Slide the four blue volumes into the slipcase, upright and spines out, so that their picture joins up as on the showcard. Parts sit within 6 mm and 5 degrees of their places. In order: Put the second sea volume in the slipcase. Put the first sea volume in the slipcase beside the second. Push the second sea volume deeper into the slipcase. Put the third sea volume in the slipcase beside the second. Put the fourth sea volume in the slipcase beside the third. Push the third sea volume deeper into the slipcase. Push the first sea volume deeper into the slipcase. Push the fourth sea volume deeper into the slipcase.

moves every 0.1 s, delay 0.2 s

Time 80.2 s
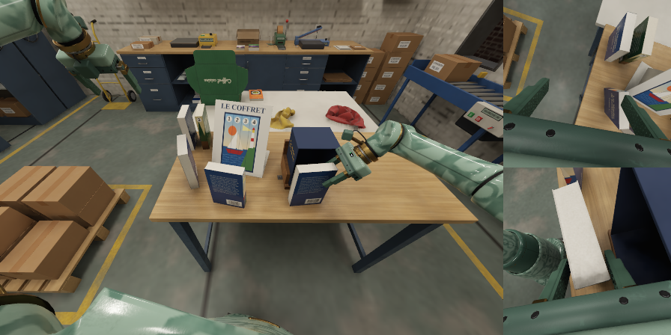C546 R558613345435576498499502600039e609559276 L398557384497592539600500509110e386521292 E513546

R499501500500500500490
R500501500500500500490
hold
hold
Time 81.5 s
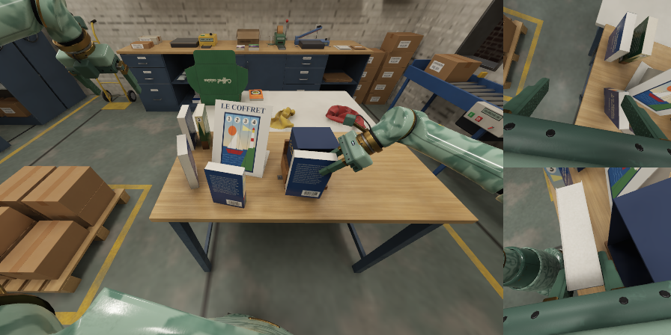C546 R550596344435575513519500598034e615553271 L398557384497592539600499509110e386521292 E513546

R477457500501518504500
R477457499501518503500
R478457499501518503500
R479457500502518503500
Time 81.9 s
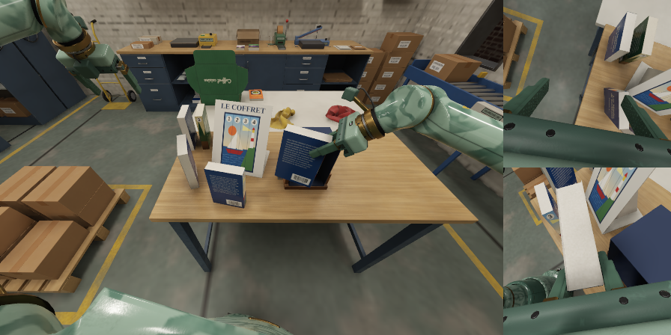C546 R541580344438573529543500590034e618549269 L398557384497592539600500509110e386521292 E513546

R479457500502518503500
R478458499502518503500
R480460499502517503500
R487474499501510502500
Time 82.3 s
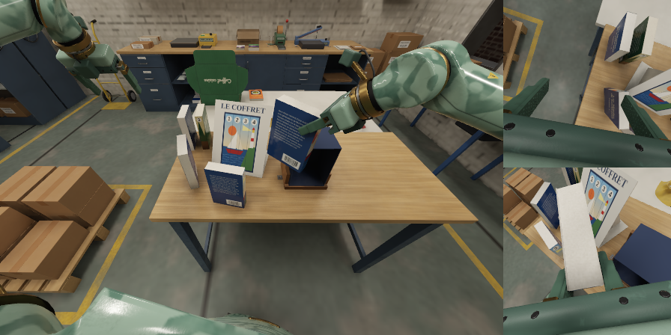C546 R532562344448571547567500574034e616539272 L398557384497592539600500509110e386521292 E513546

hold
hold
hold
R500498499501500501500
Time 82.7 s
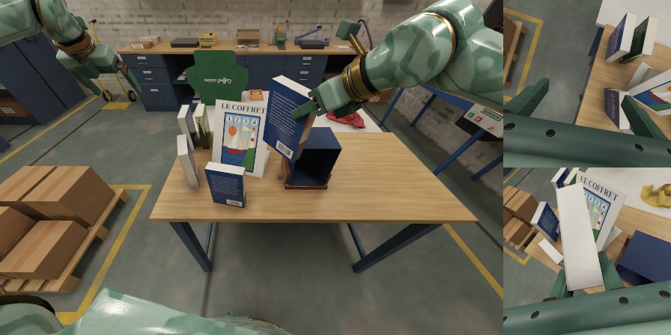C546 R528554344453570554576500565034e612532275 L398557384497592539600499509110e386521292 E513546

hold
B500501497
B501505489
B501511477
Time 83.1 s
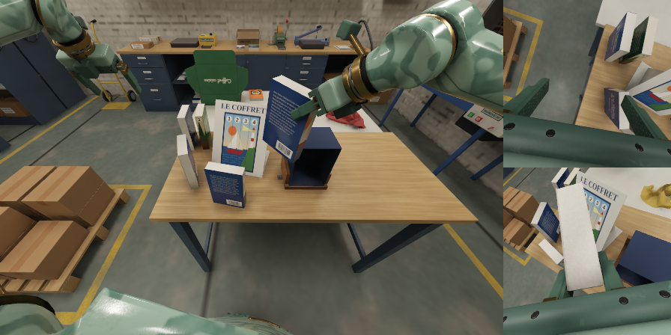C546 R528554344453569554576500565034e612533275 L398557384497592539600499509110e386521292 E513546

B502517466
B503522455
B503526445
R501499499501500501500 B504529438
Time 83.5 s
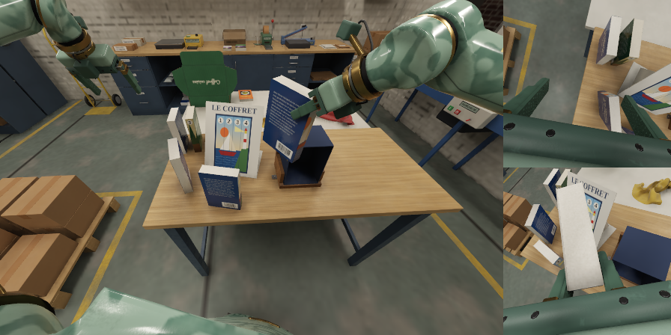C546 R528554344453569554576500565034e612533277 L398557384497592539600500509110e386521290 E513546

R501498499 B505533431
B505535427
B506536424
B506536424
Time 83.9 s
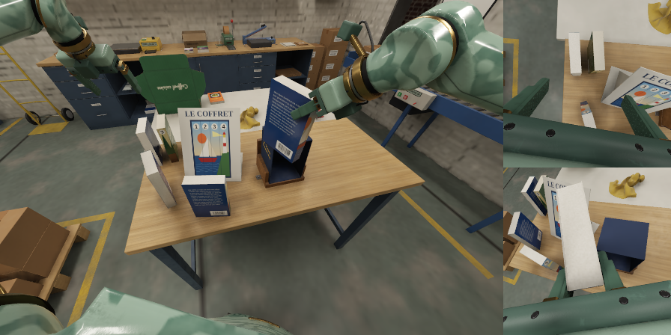C546 R528554344452569554576501565034e612533275 L398557384497592539600500509110e386521292 E513546

B506535426
B505533430
B504531436
B504527443
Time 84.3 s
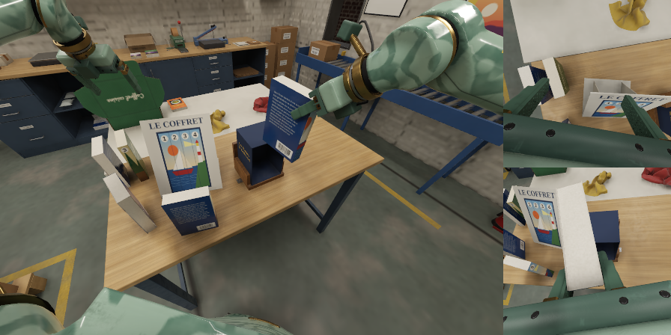C546 R528554344453569554576500565034e612533274 L398557384497592539600500509110e386521292 E513546

B503523452
B502519461
B502513473
B501507485
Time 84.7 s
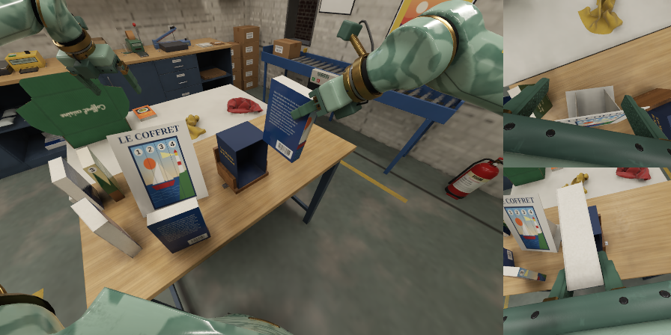C546 R528554344453569554576500565034e612533276 L398557384497592539600500509110e386521290 E513546

hold
hold
hold
hold
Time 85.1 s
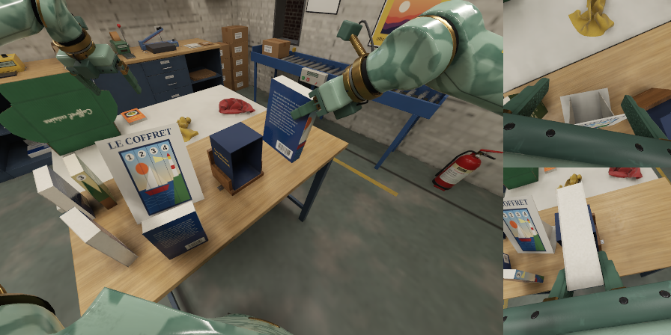C546 R528554344452569554576501565034e612533275 L398557384497592539600500509110e386521292 E513546

hold
hold
hold
E507500
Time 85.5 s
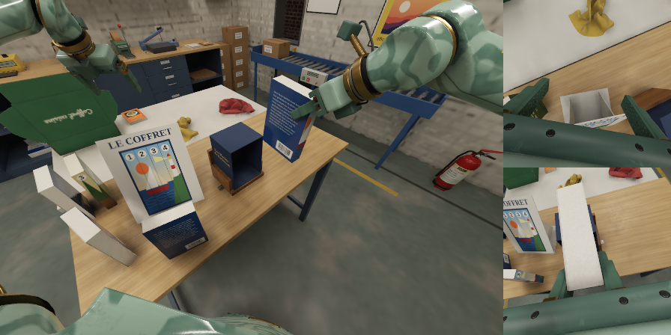C546 R528554344453569554576500565034e612533274 L398557384497592539600499509110e386521292 E513546

E530500
E561500
E586500
E594500
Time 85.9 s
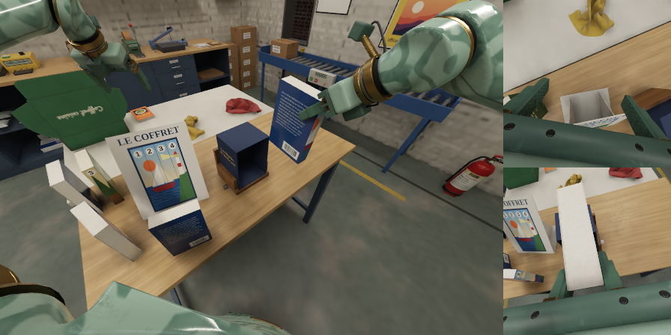C546 R536554342456569558580500560034e615533267 L409557390500592539600500502110e390521300 E517546

E579500
hold
hold
hold
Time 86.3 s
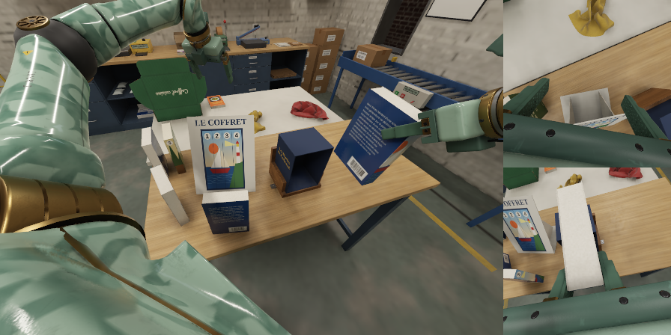C546 R574554322480569569596500527034e621533223 L474557413514592536594500466110e424521335 E538546

hold
hold
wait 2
R494517498
R488535498
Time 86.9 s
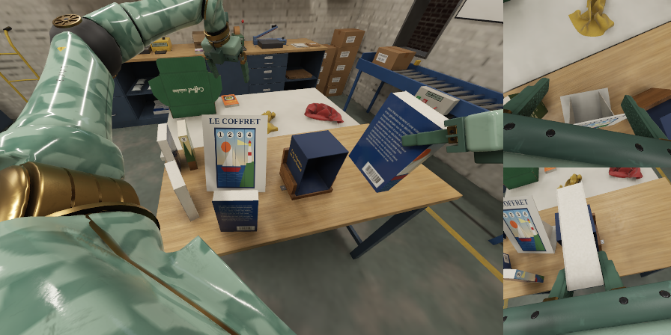C546 R578554319483569570597500523034e621533218 L482557414515592536592500461110e429521339 E541546

R487542497
R487541497
R486541497
R486541497500499500500
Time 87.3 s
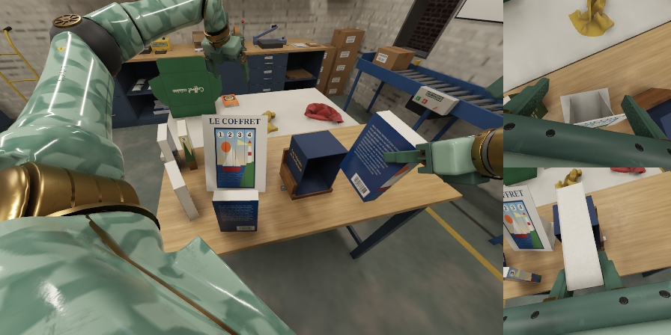C546 R575567318484569571597500522034e621540218 L482557414515592536592500461110e429521339 E541546

R486541499
R486540501
R486540503
R486536504
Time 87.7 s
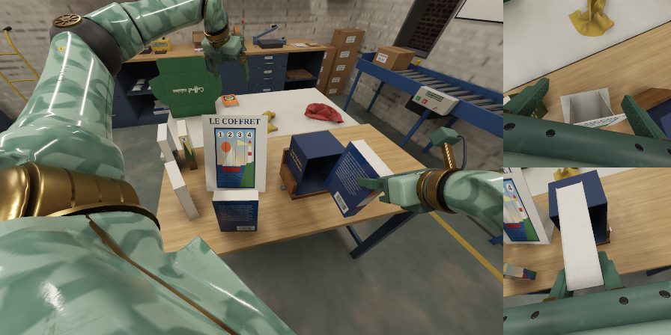C546 R569586318483569571597500523034e620551220 L482557414515592536592500461110e429521339 E541546

R491522502501500500500
R497506500
R500498499
hold
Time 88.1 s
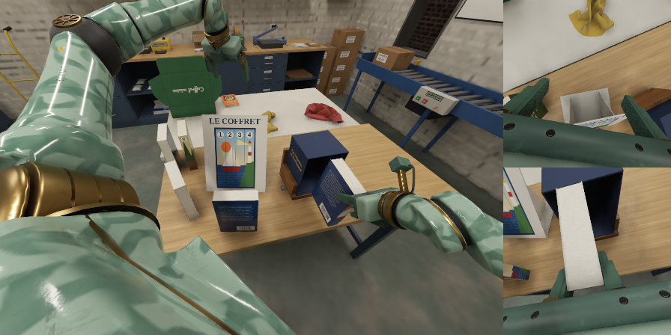C546 R563601319483569571597500523034e616561222 L482557414515592536592500461110e429521339 E541546

hold
hold
R500497500
hold
R500497499
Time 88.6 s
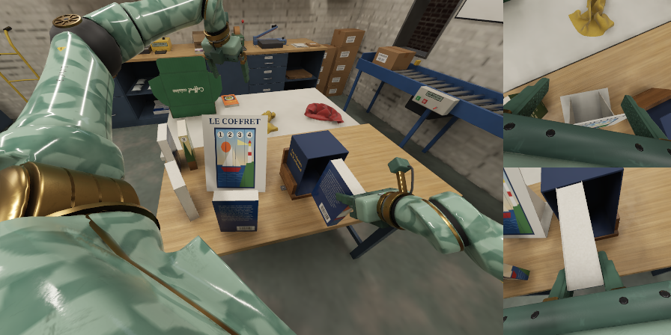C546 R563601319483569571597500523034e616561223 L482557414515592536592499461110e429521339 E541546

hold
hold
hold
R498505503e498501504
R496513508502500501500
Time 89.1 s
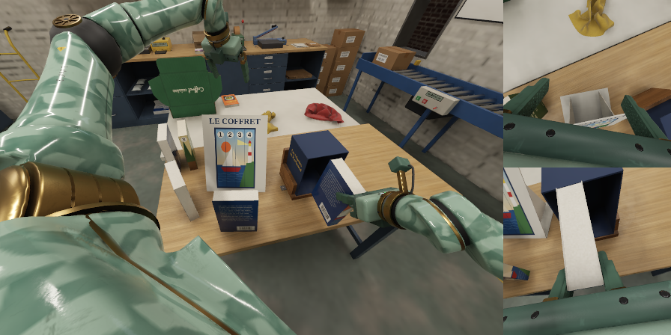C546 R563601320483569571597500523034e616561223 L482557414515592536592500461110e429521339 E541546

R495516510
R496514509
R497507508502500500500
R497502508
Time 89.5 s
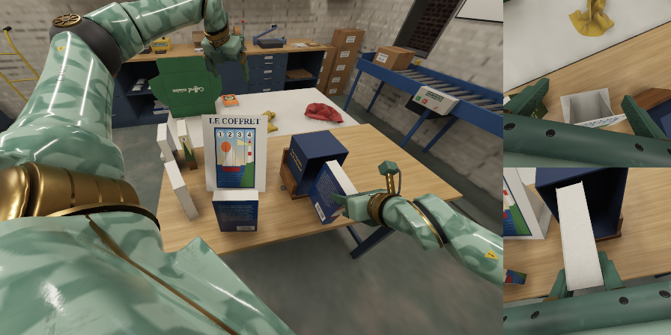C546 R562607324483568571597501523034e614564226 L482557414515592536592500461110e429521339 E541546

R497503509500500500500
R497506510499500500500
R498503510498500500500
R498500510496500499500
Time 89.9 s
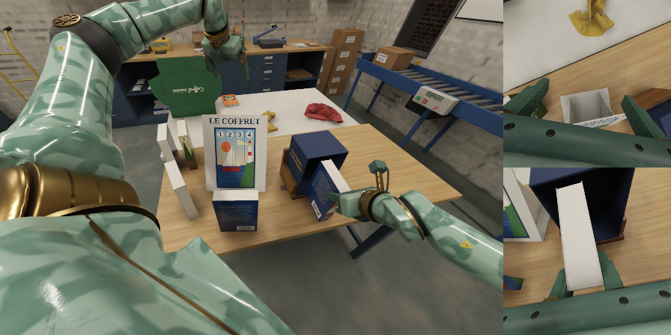C546 R561610328483568571597501523034e612566228 L482557414515592536592500461110e429521339 E541546

R496498515494500498500
R495498521494500498500
R495499523496500499500
R495500522498501499500
